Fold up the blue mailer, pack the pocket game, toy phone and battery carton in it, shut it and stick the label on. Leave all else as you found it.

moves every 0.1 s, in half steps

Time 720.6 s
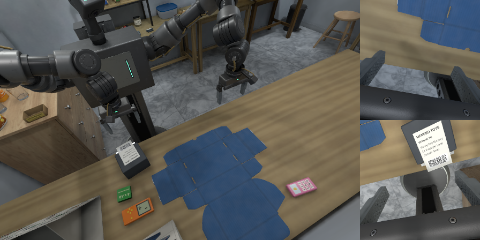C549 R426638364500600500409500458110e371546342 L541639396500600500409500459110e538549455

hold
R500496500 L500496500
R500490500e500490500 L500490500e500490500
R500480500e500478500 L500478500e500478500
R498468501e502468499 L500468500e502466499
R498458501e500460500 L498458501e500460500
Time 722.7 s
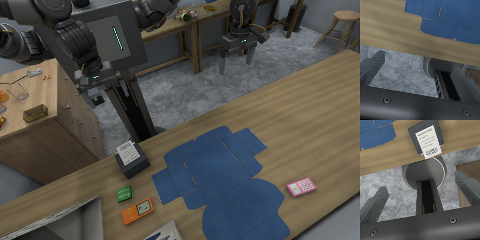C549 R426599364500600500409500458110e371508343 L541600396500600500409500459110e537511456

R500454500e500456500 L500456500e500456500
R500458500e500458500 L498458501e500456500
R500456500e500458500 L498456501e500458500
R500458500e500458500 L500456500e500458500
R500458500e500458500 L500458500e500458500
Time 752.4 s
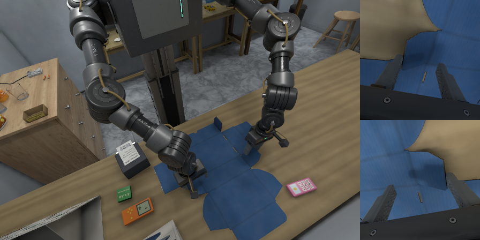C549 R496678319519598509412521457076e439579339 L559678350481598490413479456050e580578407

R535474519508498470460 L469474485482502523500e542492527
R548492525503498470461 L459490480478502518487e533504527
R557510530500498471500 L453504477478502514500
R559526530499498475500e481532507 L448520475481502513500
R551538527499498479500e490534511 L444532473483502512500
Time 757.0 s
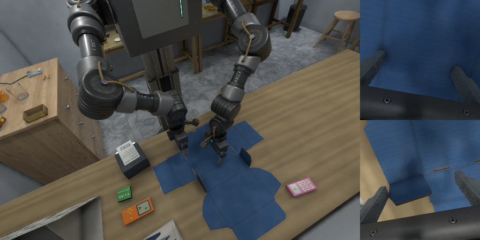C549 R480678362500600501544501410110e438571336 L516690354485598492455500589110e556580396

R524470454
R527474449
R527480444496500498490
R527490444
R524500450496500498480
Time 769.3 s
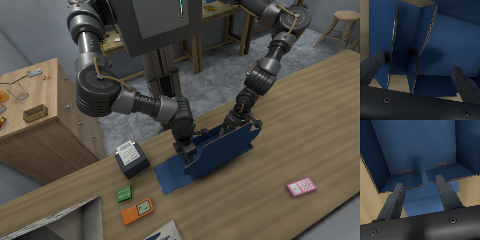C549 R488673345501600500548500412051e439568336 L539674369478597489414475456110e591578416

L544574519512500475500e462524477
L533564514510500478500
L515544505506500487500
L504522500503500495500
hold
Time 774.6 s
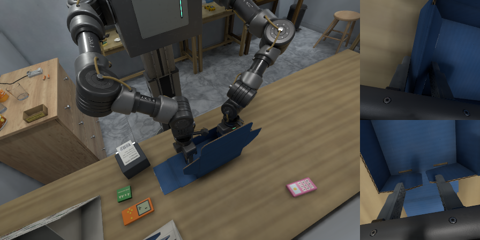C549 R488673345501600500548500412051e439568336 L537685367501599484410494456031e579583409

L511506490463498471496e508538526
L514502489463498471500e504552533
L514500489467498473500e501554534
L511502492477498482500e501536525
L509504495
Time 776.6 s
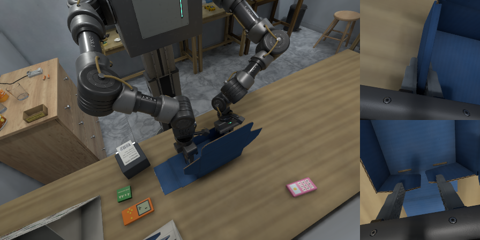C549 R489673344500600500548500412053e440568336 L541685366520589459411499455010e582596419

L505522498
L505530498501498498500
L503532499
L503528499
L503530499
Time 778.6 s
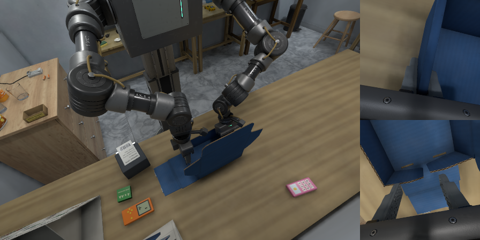C549 R486667344501600499531499405068e436566334 L542688365520590460411500455010e581598420

R455488492504568497517 L506522496
R455504487504574500500e444510491
R457506484504576500509e445512494
R460506481504576500500e449510495
R459508478503576499509
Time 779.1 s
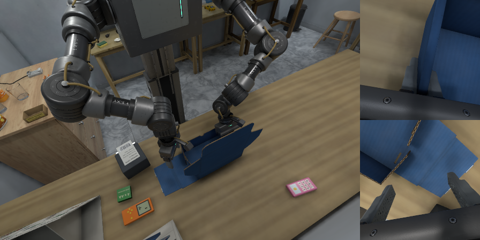C549 R474667341502600501467502406094e422568332 L542688365520590460411500455009e581598420

R462506473503576499500
R464508469503574499513
R467512466503574499500
R470524466503572499500
R477552469503556499500e478532509
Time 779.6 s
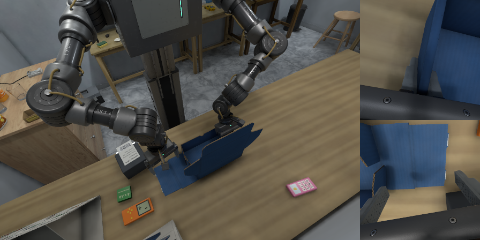C549 R465670333504600501417504445110e410572333 L542688365520590460411500455009e581598420

R489580472503538499500e500544513
R499596479502518501500
R505592485 L506522496493500497500
R506560492
R504526497
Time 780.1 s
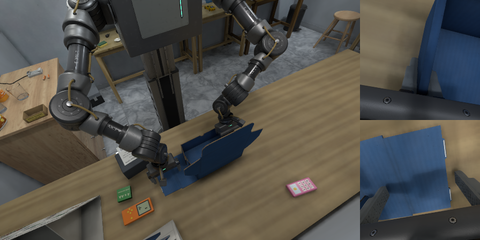C549 R464689330504600502410504456110e413584337 L542688365520589460411500455010e581598421

hold
hold
R504502497
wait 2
R506504496
R509504495
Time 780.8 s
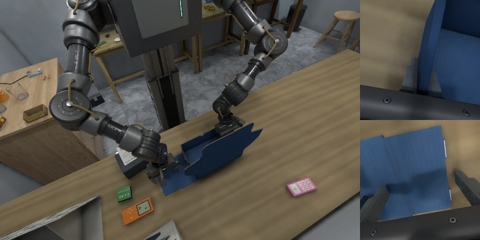C549 R464689330504600502411504455110e413584337 L542688365520589460411500455009e581598421

R507504495500500500500
hold
hold
R504506497
R505510498502500501500
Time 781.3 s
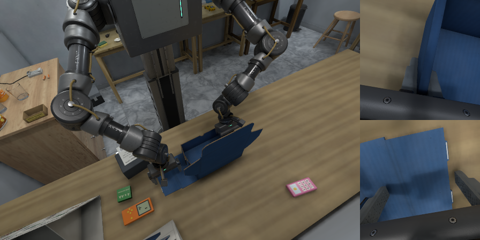C549 R465689330504600501411504455110e413584337 L542688365520589460411500455009e581598421

R509512500
R511508501
R513506502
R513504502
R513504502
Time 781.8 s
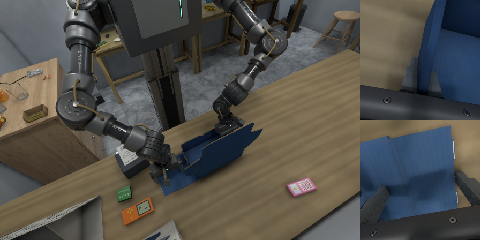C549 R467690330503600502411504455110e416585337 L542688365520589460411500455009e581598421

R513502502
R513498502
R512490503503500495500
R513480504504500491500
R515470505507500486500
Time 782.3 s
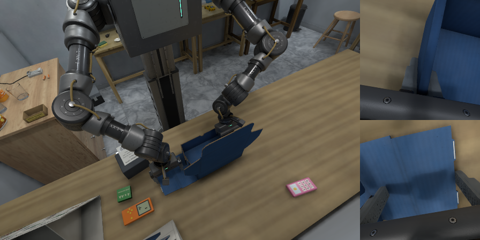C549 R467688331506600502411506456110e414584337 L542688365520589460411500455009e581598421

R520460505511500481500
R527450509513500477500e458476491
R539438516516500472500e453472491
R551432523516500468500e454474493
R568442530515498469500e474490499
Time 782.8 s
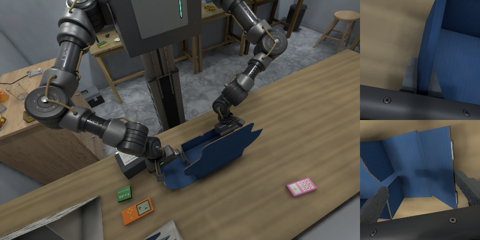C549 R472673333525596512414528457110e403578335 L542688365520589460411500455009e581598421

R578462536514498476500e502504501
R582488537509498486500
R578512536504500497500
R567528528497500507500
R547536518494500513500
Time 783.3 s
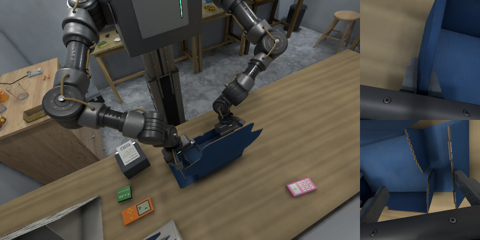C549 R489670342526596513414529457110e414579335 L542688365520589460411499455009e581598421

R507554499491500518500
R475566483490500522500
R458574477488500525500
R462572477487500523500e538520514
R477556484492500516500e531516513
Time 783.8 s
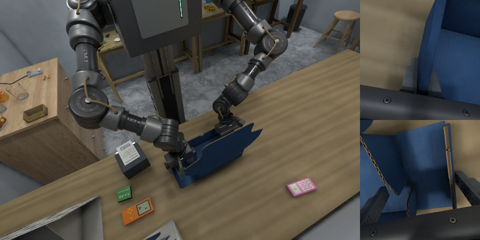C549 R482686338507600504411508456110e426584338 L542688365520589460411500455009e581598421

R491534491496500509500
R502516496
hold
R504502497
hold
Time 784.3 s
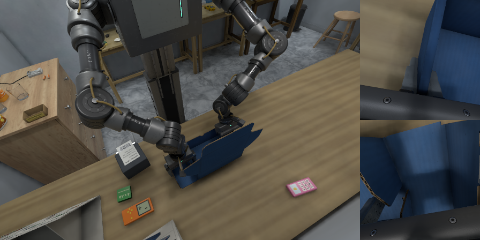C549 R482689338505600502411506456110e428586339 L542688365520589460411500455009e581598421

hold
hold
R505508498
R508514502
R512512503
R514506502
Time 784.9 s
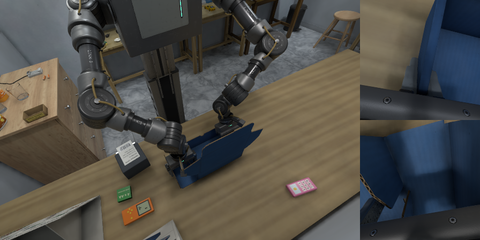C549 R483690339505600502411505456110e429587340 L542688365520589460411500455009e581598421

R514496502502500496500
R514486502505500489500
R514470502510500478500
R518454504517500470500
R519444507520500463500
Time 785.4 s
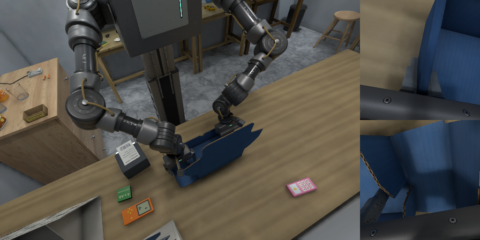C549 R483685339515599508412517456110e421585338 L542688365520589460411500455009e581598421

R522442509518500462500 L505524498
R522452509516500468500
R523464507515500474500
R520472505514500476500 L505524498
R518472504511500477500e462498501
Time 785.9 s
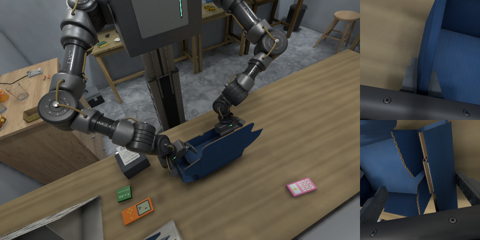C549 R487673340539590519420544460110e405583337 L542688365520589460411500455009e581598421

R519468507514500471500e461500503
R527466509517500468500
R529470509518500467500
R531478510516500468500
R531488510516500468500
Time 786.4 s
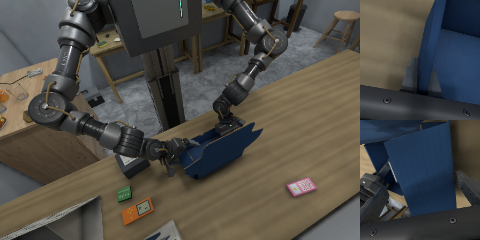C549 R492665343561573530434568467110e397586339 L542688365520589460411499455009e581598421

R529498509517500470490
R518514504511500481500
R507530499503500493476
R500538496499500502500
R500540496497500507476
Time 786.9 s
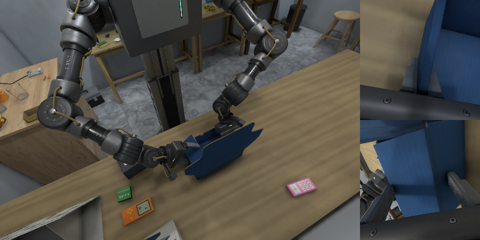C549 R495669344570563535444578472086e397592342 L542688365520589460411500455009e581598421

R502538496492500516500
R504534500488500525488
R504530497484500532500
R504524500483500534491e546478482
R501524498484500537500
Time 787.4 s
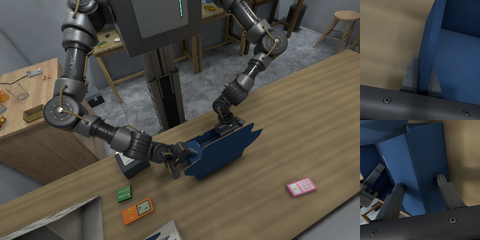C549 R493676344554580527429560464053e404590340 L542688365520589460411500455009e581598421

R503522499485500535490
R500524496483500536500
R503522499483500536490
R500526496483500534490
R504530497485500531494
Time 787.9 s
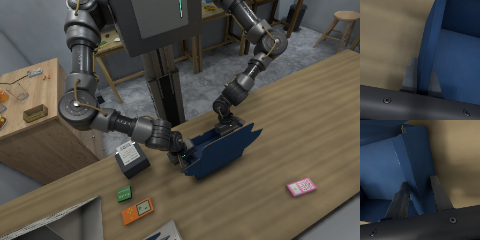C549 R492680343527595513415530457035e420585338 L542688365520589460411500455009e581598421

R502536496485500531500
R504536497483500530500
R503526495475502515500e541504511
R503518490463502498500e503506504
R502510486457504488496
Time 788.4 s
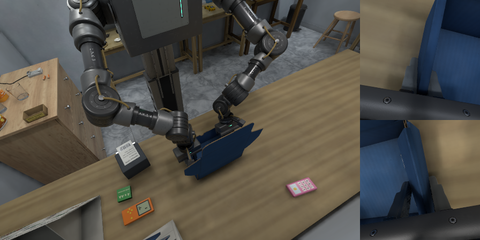C549 R492685343510599497411507455031e432586340 L542688365520589460411499455009e581598421

R503506484455504487490
R503504484460502487500
R506504487475502492507
hold
R504506491498500499500
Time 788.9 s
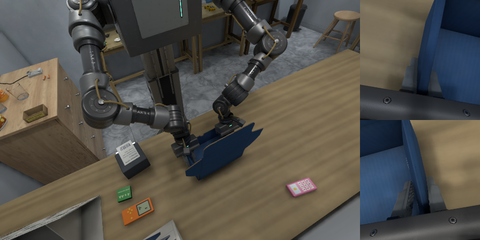C549 R492685341518593467411501455023e430589341 L542688365520589460411500454010e581598421

hold
hold
R502504496500500500500 L502504496500500500500
hold
hold
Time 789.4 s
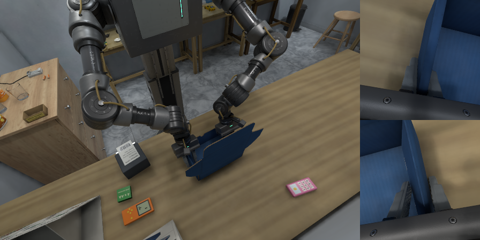C549 R493686341518593467411502455031e429589341 L542688365519591462411500454010e581598420

hold
R498500499
L503504499
hold
R500500496496500500494
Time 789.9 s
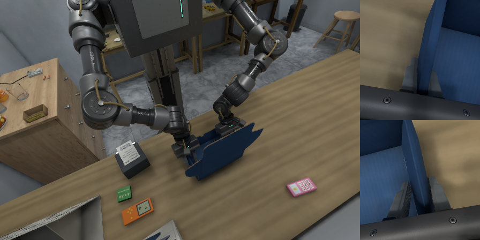C549 R493685341519593467411502455031e429589341 L542688365519590461411500454009e581598421

R498498486487500498500
R495498482484498497480
R491500482
R494500490
hold
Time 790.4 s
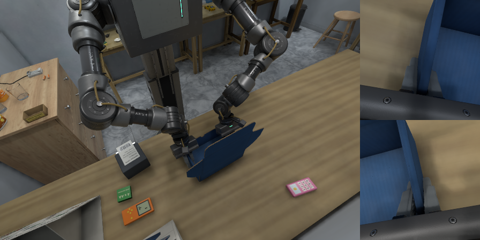C549 R492685339521590461411500453012e427589341 L542688365520590461412500453010e581598420

R496502494497502501500
R498504495497502501497
R498510495497502501497
R498516495
R498522495
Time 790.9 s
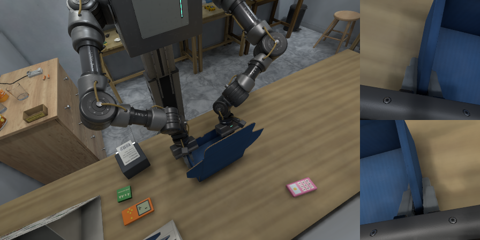C549 R492686338521589460412500453010e427590341 L542688365520590462412500453010e580598420

R497526496
R497528496
R496528498
R496530498
R496532498
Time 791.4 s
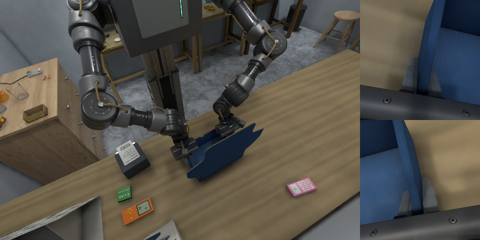C549 R492688338521589460411500454010e427591341 L542688365520590462412500453010e580598420

R497534496
R497536496e511514510
R497536496
R497536496
hold
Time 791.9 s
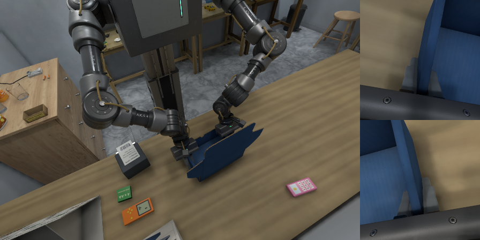C549 R492689338520590462411500454010e428591342 L542688365520590462412500453010e580598420

hold
R498530495
R498520495
R498516495
hold
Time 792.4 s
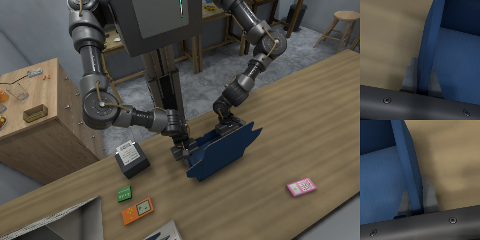C549 R492689339520591462412500453010e428591342 L542688365520590462412500453010e580599420

hold
R498504495495502497523 L503502499498502499522
R500488496495502497529 L502492501498502499532
R499444497e494474486 L501452503
R496398498494500499531e481466480 L501410507498504499500e523464493
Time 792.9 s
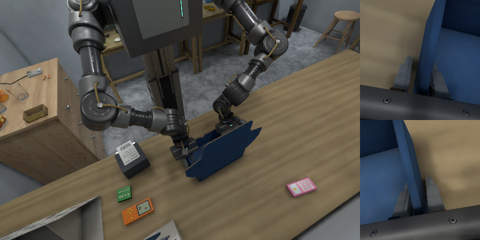C549 R491685338520590462411500454027e427589340 L542685365520590462411500453032e581598420

R476380495496488503500 L511390523504512502500e538446494
R445390485501476507508 L528398547513522502504
R414418467505460513500 L553430574523536502500
R388444455508448520507 L575458594531548504505e598436572
R374462452509440522500 L585476608537554507500e599438590
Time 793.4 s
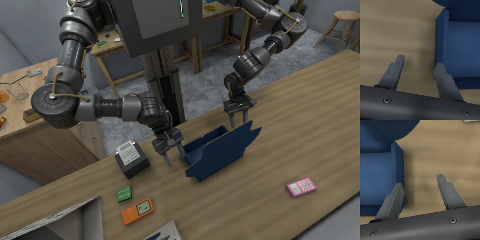C549 R475661332522592469426495433056e406573333 L552664379510595470403503476051e598583427

R370468453509438522506 L582478606534554508500e582442588
R367480453509438522500 L552486572523536507500
R368494452510438520507 L519494529
R365516448509438522500
R366532446509438522506
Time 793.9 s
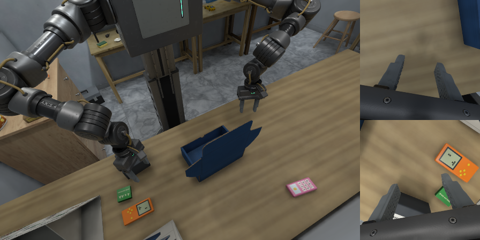C549 R442657320516598487474491404069e377561337 L563662394500599484400501502051e609575440

R372546452510440520500e464492514
R374550452508442520506e480498508 L502500501
R374554452507442521500e496506503
R381552456506444520500e508512497
R423536471503464512500
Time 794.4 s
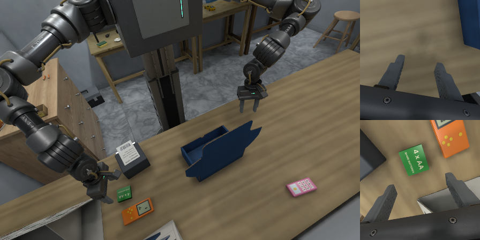C549 R410670308502600500525499403081e372562339 L563661394500599485400501502051e609576440

R469514487
R498500499499498502500 L500500500
hold
hold
hold
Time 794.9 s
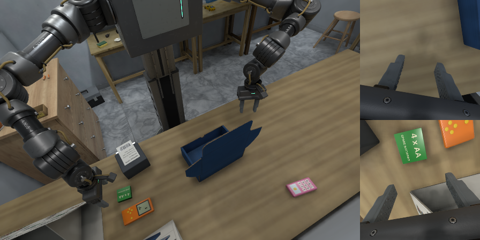C549 R406672306499600500532500405081e373562339 L563662393500599485400501502051e609576439

R498502499
R496502503 L499500502
R496500503
hold
L501500503
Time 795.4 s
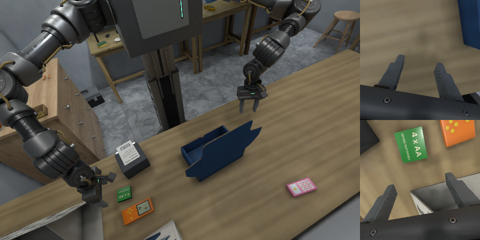C549 R405672307499600500531500405081e372562339 L563662394500599485400501502051e609576440

hold
hold
R522520510500502500500
R542542518501504498500
R554556522501504498500
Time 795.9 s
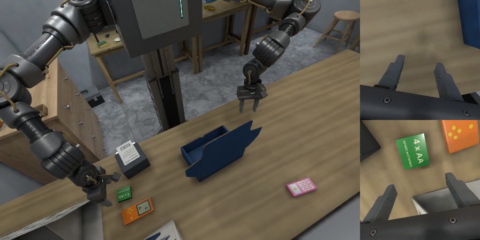C549 R409676308500600500530500405081e375565338 L563661394500599485400501502051e609576440

R547558518500504500500
R531558513
R518554509500502500500
R507538503
R504522502
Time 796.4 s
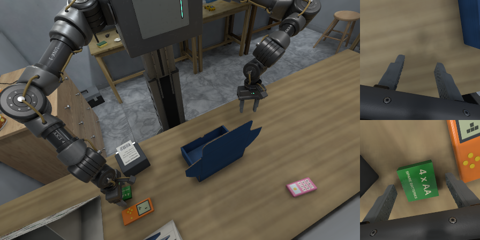C549 R417689311500600501528501404081e384575338 L563662394500599485400501502051e609576440

R498508499
hold
hold
R500500500500500500460
hold
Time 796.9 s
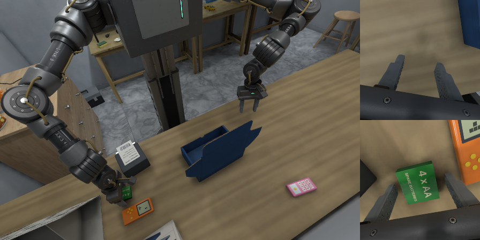C549 R417691311500600501528501404072e384576338 L563662394500599485400501502051e609576440

hold
hold
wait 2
R500498500
R500488500
R500470500
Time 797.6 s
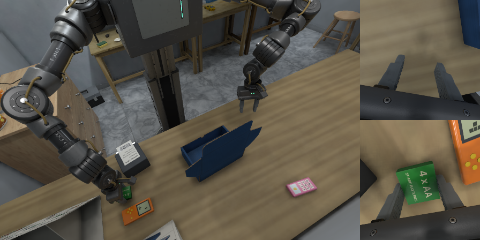C549 R417690311500600501528501404052e384575338 L563662394500599485400501502051e609576440

R500440500e478454496
R499418502
R502438501
R499476502
R500498500500500500500
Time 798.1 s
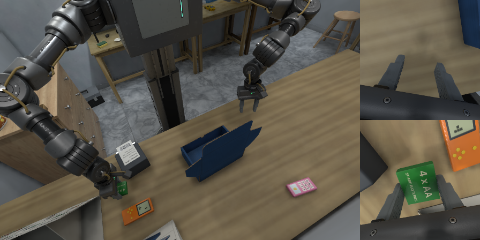C549 R417677311500600500528500404052e379566337 L563662394500599485400501502051e609576440

hold
hold
R548476512500528500500
R598454523500558500500
R629444531500572500500e569490476
